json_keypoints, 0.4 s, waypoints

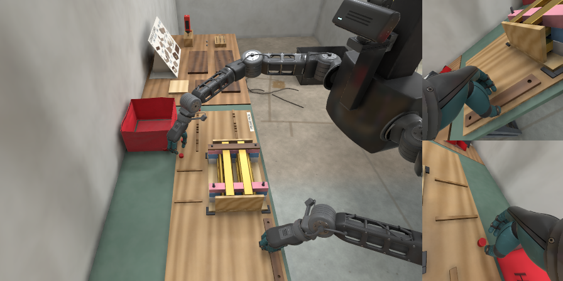R 735 -223 842, 0 -1 -100, 86 50 0, 31, tips 15 24 124, 24 70 125, 6 69 125, -10 40 66. L 511 305 822, 0 0 -100, -97 25 0, 36, tips 15 -21 124, 23 -73 126, 6 -72 126, -10 -41 66. Base. Camera 811 600 1698, -19 -68 -70, -96 28 -1
{"right": {"points": [735.3, -222.6, 962.4, 713.1, -236.0, 842.5, 757.2, -210.4, 842.3], "thumb": [15.2, 23.6, 124.1], "index": [23.6, 69.6, 125.3], "middle": [6.3, 69.5, 124.9], "ring": [-9.7, 40.3, 66.1]}, "left": {"points": [510.8, 304.5, 942.3, 483.8, 311.7, 822.2, 538.2, 297.6, 822.3], "thumb": [14.6, -21.2, 124.4], "index": [23.4, -72.6, 125.6], "middle": [6.2, -72.3, 125.8], "ring": [-10.0, -40.6, 65.9]}, "base": [0.0, 0.0, 0.000]}

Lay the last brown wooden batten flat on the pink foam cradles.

{"right": {"points": [735.4, -222.9, 962.9, 713.4, -236.3, 843.0, 757.3, -210.8, 842.8], "thumb": [15.4, 23.5, 124.0], "index": [23.6, 69.0, 125.3], "middle": [6.2, 69.5, 124.8], "ring": [-10.2, 40.6, 65.9]}, "left": {"points": [510.7, 303.6, 925.2, 484.0, 311.1, 805.2, 538.2, 296.7, 805.3], "thumb": [14.5, -21.4, 124.4], "index": [23.4, -72.2, 125.6], "middle": [6.2, -72.0, 125.8], "ring": [-10.0, -40.5, 65.1]}}
